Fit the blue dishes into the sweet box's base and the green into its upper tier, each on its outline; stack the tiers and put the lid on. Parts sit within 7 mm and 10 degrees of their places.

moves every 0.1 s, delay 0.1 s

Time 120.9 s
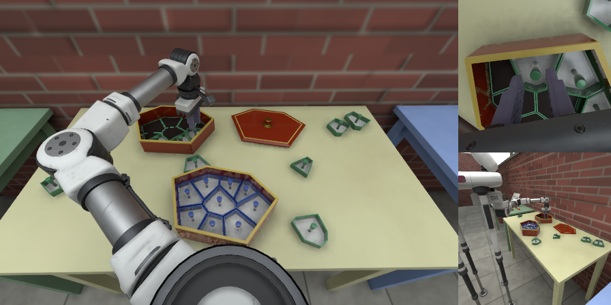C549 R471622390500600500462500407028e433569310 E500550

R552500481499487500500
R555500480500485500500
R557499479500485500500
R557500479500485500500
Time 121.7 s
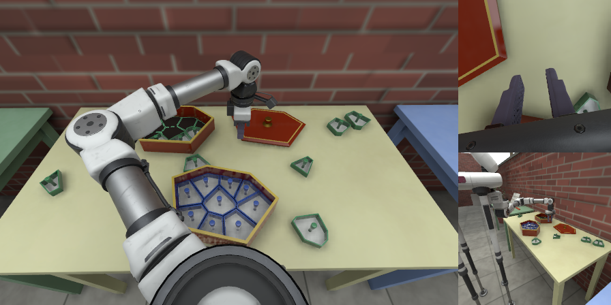C549 R515621374500600500502500400028e445567321 E500550

R557500479500485500500e531501522
R557500479500485500500
R557500479500485500500
R557501479500485500500
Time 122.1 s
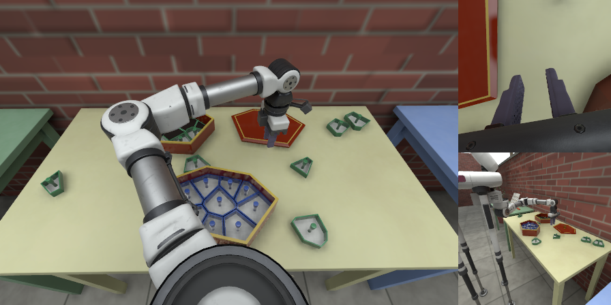C549 R538622366500600500523500403028e459567330 E500550

R555507480500485499500
R550514482500486499500
R537517487500490500500
R524516491500494500500
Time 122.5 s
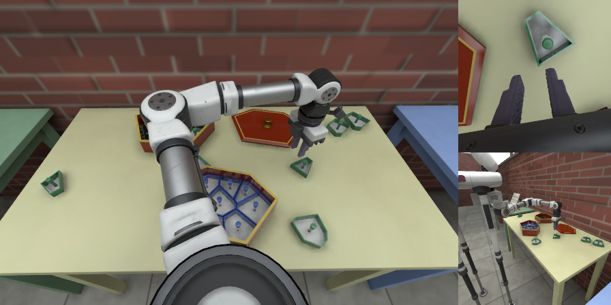C549 R559625358500600500541500409028e474568336 E500550

R510511496500497500500
hold
hold
R500500500
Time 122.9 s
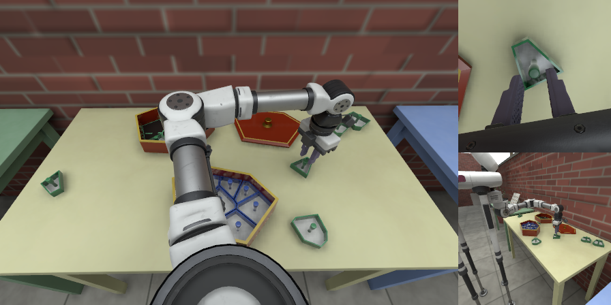C549 R564629356500600500545500411028e476569336 E500550

hold
R500501500
R500503500
R500508500
R500515500
R500518500
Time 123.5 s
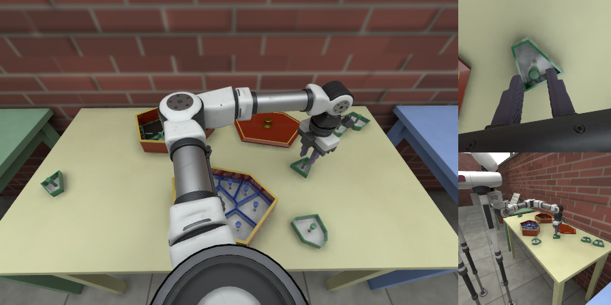C549 R564631356500600500545500411028e476571337 E500550

R500516500
R500510500500500500472
R500505500
hold
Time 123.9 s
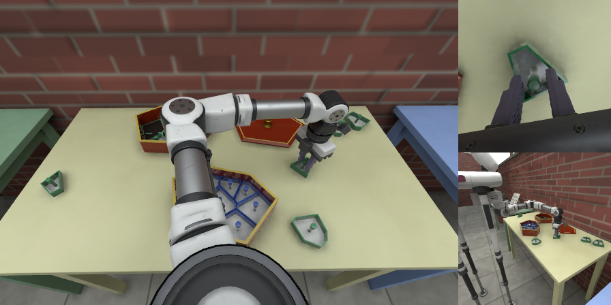C549 R564637356500600500545500411028e476573337 E500550

hold
hold
hold
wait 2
R500494500
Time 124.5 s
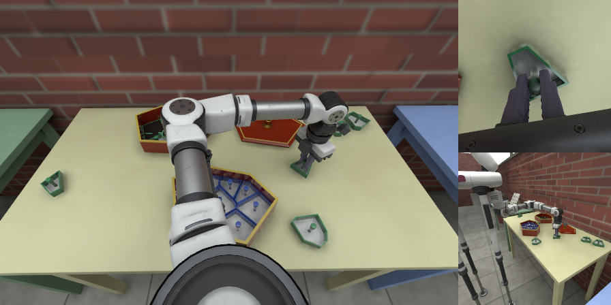C549 R564637356500600500545500411014e476573337 E500550

R499486500
R498473501
R495462502
R484456505500501500500
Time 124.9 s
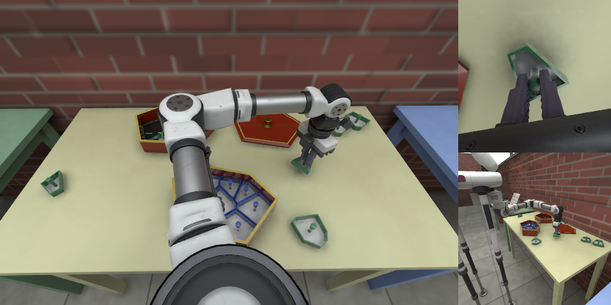C549 R563630357500600500545500411014e476570336 E500550

R471457508500502500500e475484490
R456468511500504500500
R448480513499504500500
R443491515500504500500
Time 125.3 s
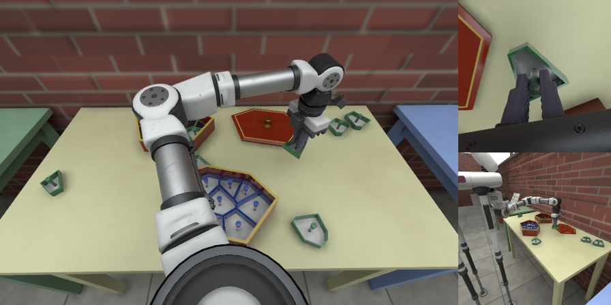C549 R547613361500600500541500409014e463563331 E500550

R442497515500504500500
R442500515500505500500
R442500515500505500500
R442500515500505501500
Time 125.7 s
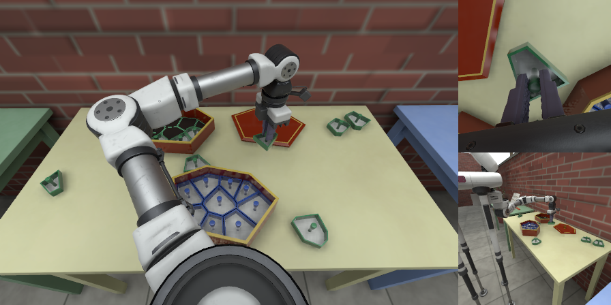C549 R524612367501600500535500406014e446563321 E500550

R442500515500504501500
R443500515500504500500
R442500515500504500500
R442500515500505500500
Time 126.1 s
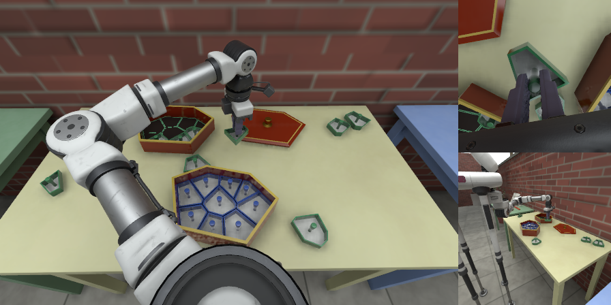C549 R501612373501600500529500404014e435565312 E500550

R442500515500505501500
R443500515500504500500e485505483
R443500515500504500500e488505486
R442500515500504500500
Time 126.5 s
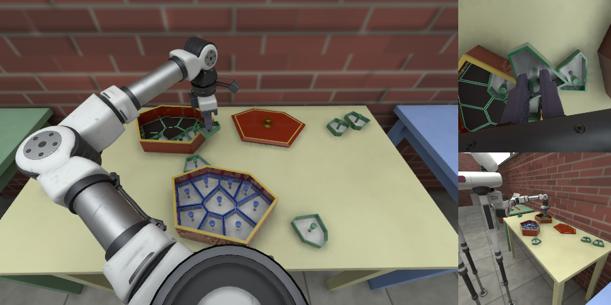C549 R480613378501600499524499403014e430566306 E500550

R442500516501505501500
R442500516501505501500
R443500515500505500500
R442500515500504500500
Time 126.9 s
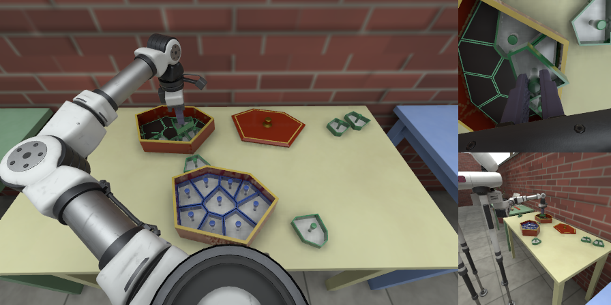C549 R454613385501600499516499401014e426567301 E500550

R442500515500504501500
R445502515501504501500
R450504513501504501500
R463506510500503500500
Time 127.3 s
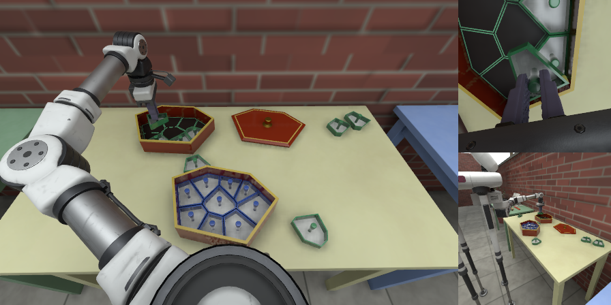C549 R432613391500600500511500401014e427566302 E500550

R476506507500502500500
R490504504
hold
hold
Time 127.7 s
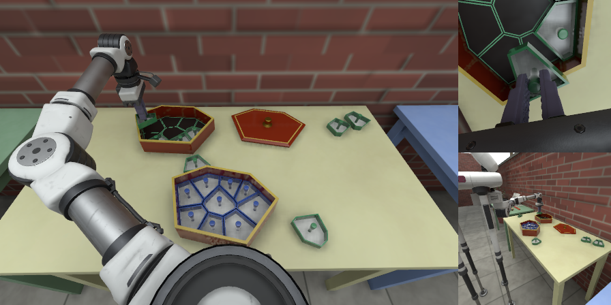C549 R425615393501600500509500400014e428567304 E500550

hold
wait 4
R501505499
R500511498
R500516498
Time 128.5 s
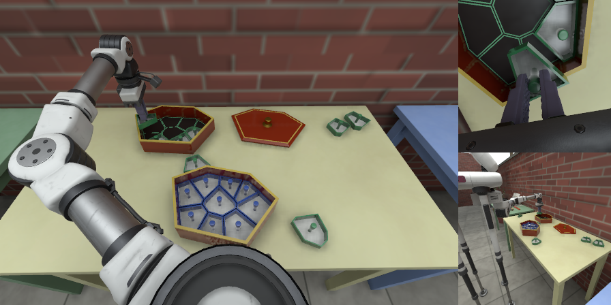C549 R425617392500600500509500400014e427568303 E500550

R499517499
R500518500
R500518500
R500518500
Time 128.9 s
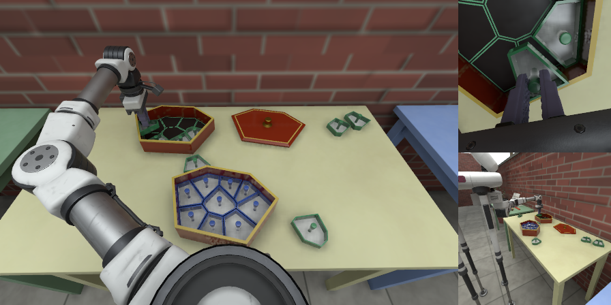C549 R425624392500600500509500400014e427572303 E500550

R500516499
R500515498
R500514497
R500512497
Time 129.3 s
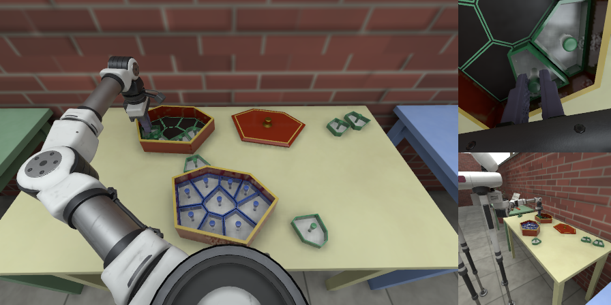C549 R425631391500600500509500400014e426575302 E500550

R500508498
R499504499
hold
hold
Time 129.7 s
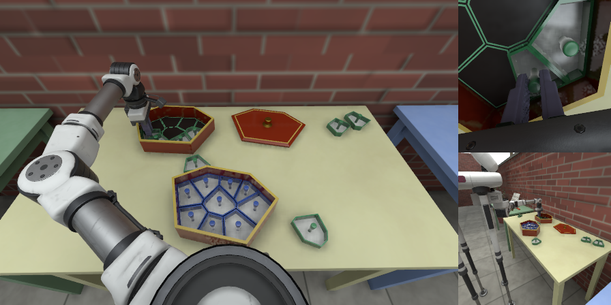C549 R425633391500600500509500400014e426576301 E500550

hold
R500500500500501500514
R500501500
R500500500500500500500
R500498500
R500488500
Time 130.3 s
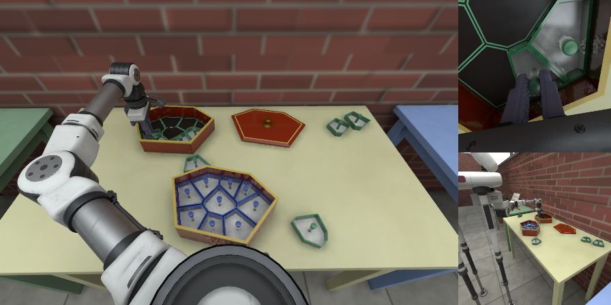C549 R425633391500600500509500400021e426576301 E500550

R500477500
R495470496500499500500
R489472491500498500500
R476482482500496500500
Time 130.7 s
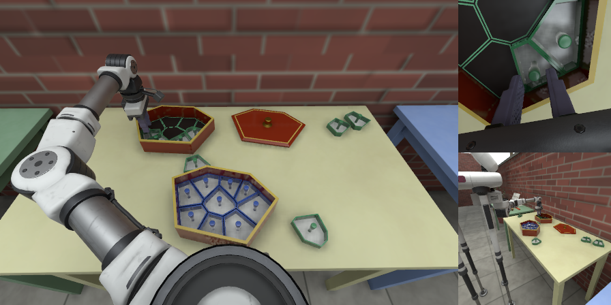C549 R424624390500600500510500400028e425571300 E500550

R467493474500494500500e485500475
R459499468500493500500e483504470
R457501466500492500500
R456501465500492500500
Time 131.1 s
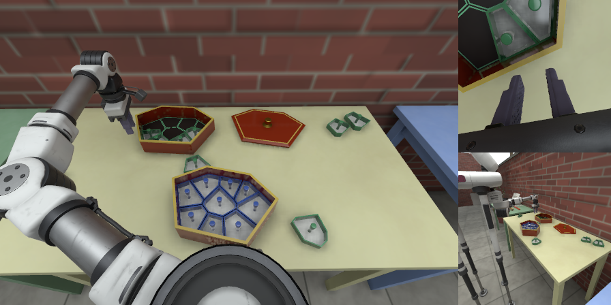C549 R410621379500600500518500402028e419571289 E500550

R456500465500492500500
R455500464499492500500
R455500465499492500500
R455500465500492500500
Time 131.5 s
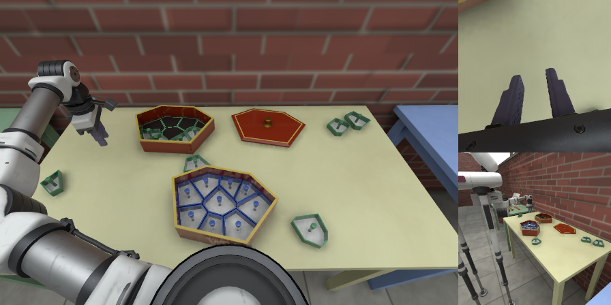C549 R392621365500600500529500404028e414571277 E500550

R456500465500492500500
R456500464500492500500
R456501465500492501500
R457507467500493501500
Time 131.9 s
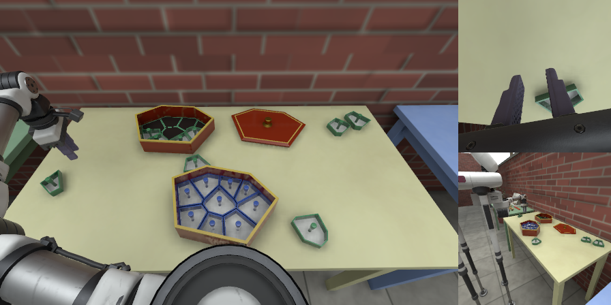C549 R375621351501600500539500408028e412570269 E500550

R461514470500494500500
R471518477500495500500
R482517486500496500500
R492510494
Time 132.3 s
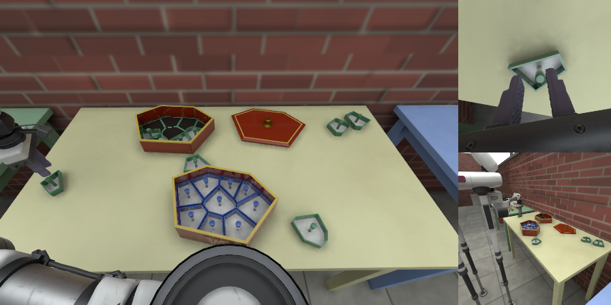C549 R361625341501600500546500411028e411572266 E500550

hold
R500501500
hold
hold
R500501500
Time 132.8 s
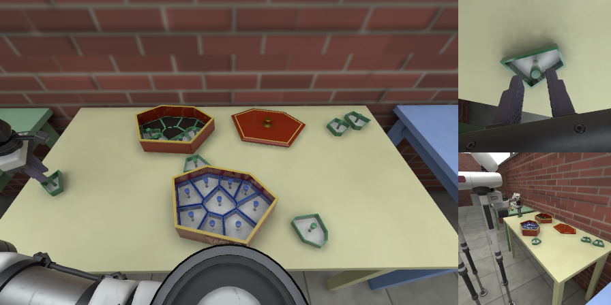C549 R359628339500600500548500412028e411574265 E500550

R500504500
R500512499
R500518499
R500518499
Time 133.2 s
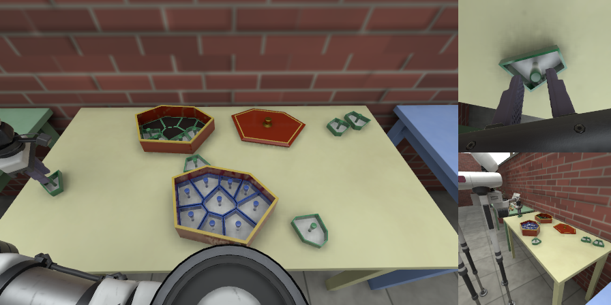C549 R359632339500600500548500412028e411576265 E500550

R500513499500500500472
R500507499
R500503500
hold
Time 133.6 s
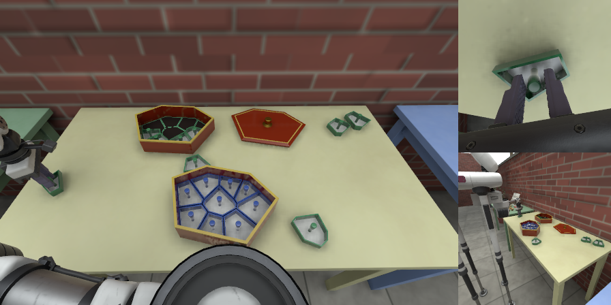C549 R359636339500600500548500412015e411578265 E500550

hold
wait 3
R500494500
R500487500
R501473501
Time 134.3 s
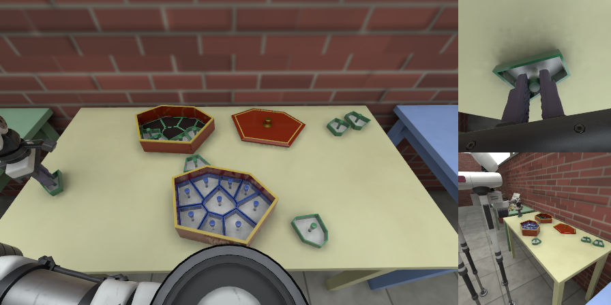C549 R359634339500600500548500412014e411576265 E500550

R504462502
R514455508499499501500
R526457515499498500500
R539467524500497500500
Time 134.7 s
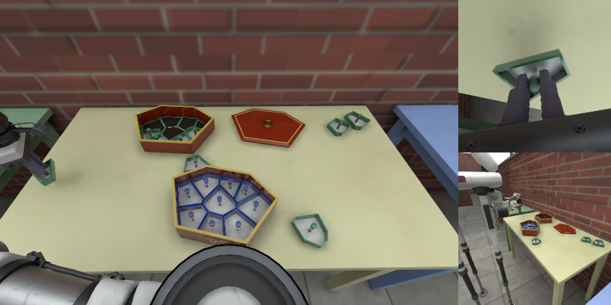C549 R363620341500600500548500413014e411570265 E500550

R546479528500496500500
R551491530500496500500e502500508
R552497530500496499500
R552500530500496499500
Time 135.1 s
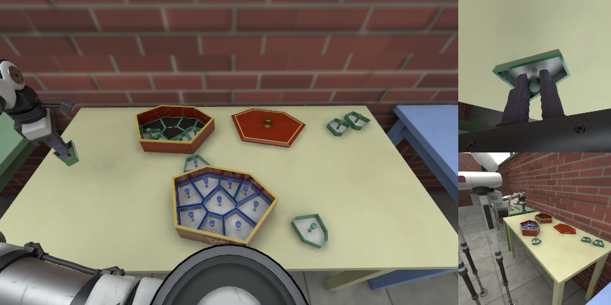C549 R384612353500600500554500416014e412567269 E500550

R552500531500496499500
R552500531500496500500
R551500531500496500500
R551500530500496500500
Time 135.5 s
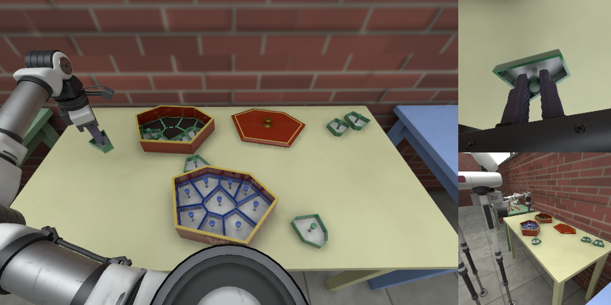C549 R405612366500600500558500419014e414566277 E500550

R551500530500496500500
R552500530500496500500
R552500531500496500500
R552500531501496500500
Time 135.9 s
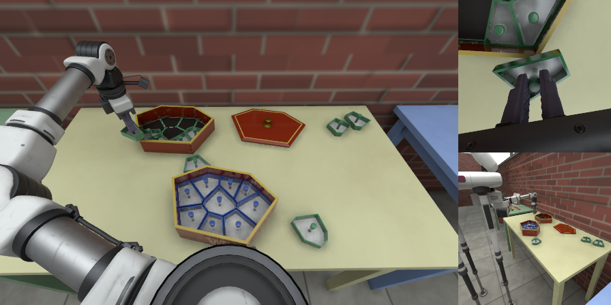C549 R423612376500600499562500422014e418566286 E500550

R551500530501496500500
R551499530500496500500
R551499530500496500500
R551500531500496500500
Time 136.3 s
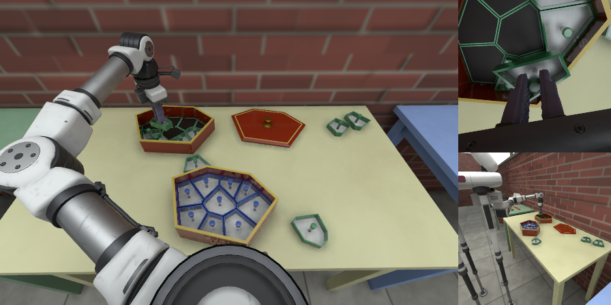C549 R447612390500600499567500426014e428565303 E500550

R551501530500496500500
R549502529500496500500
R545504526501496500500
R533506520
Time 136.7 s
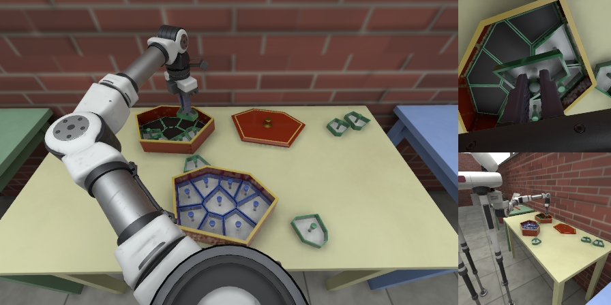C549 R466613402500600499571500430014e440565316 E500550

R521506512500498499500
R509504506500499499500
hold
hold
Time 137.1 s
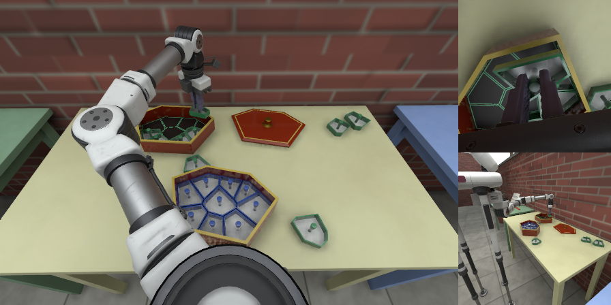C549 R472615405500600500573499431014e444566320 E500550

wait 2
R500505500
R500511500e500509502
R501516501
R502517501
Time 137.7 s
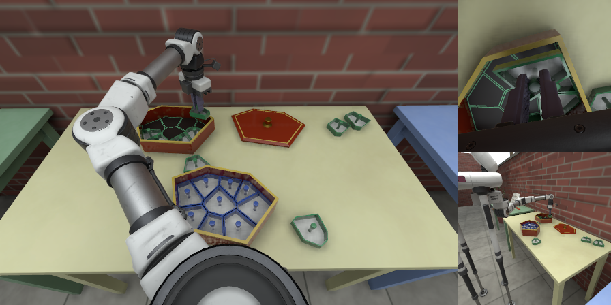C549 R472618405500600500572499431014e444568320 E500550

R502518501
R501518501
R501518500
R501517500
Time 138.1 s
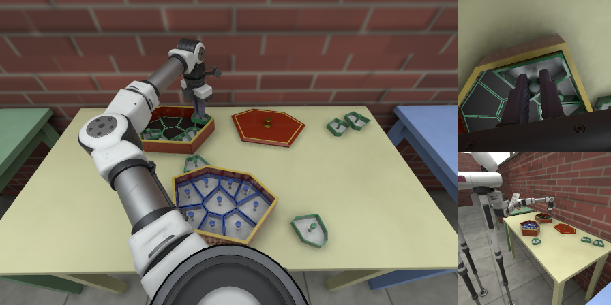C549 R472624406500600500572500431014e444571320 E500550

R501515499
R500514499
R500511499
R500508500
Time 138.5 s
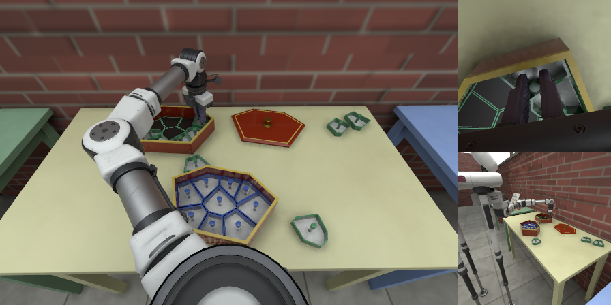C549 R473631405500600500572500431014e444575320 E500550

R500504500
hold
R500500500
hold
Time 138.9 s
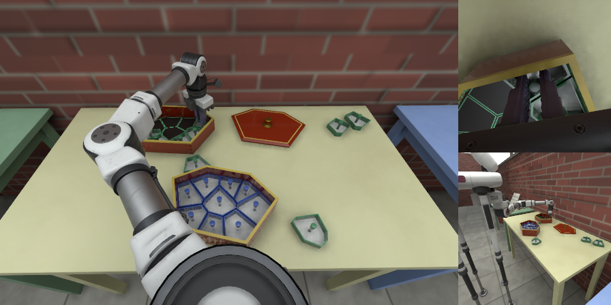C549 R473633405500600500573500431014e444575320 E500550

hold
R500500500500500500514
R500501500
hold
R500498500
R500488500
R501477500
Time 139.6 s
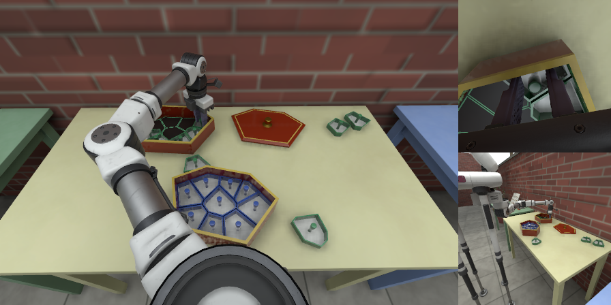C549 R473633405500600500572500431028e444575320 E500550

R508470498500504500500
R518470496500508500500
R536480493500516500500
R552492489500522500500
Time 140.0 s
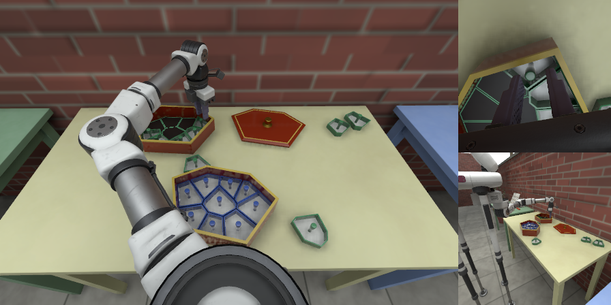C549 R477621404500600500567500426028e445569321 E500550

R564499487500528500500
R568500486500530500500
R570500485500531500500
R570501485500530500500
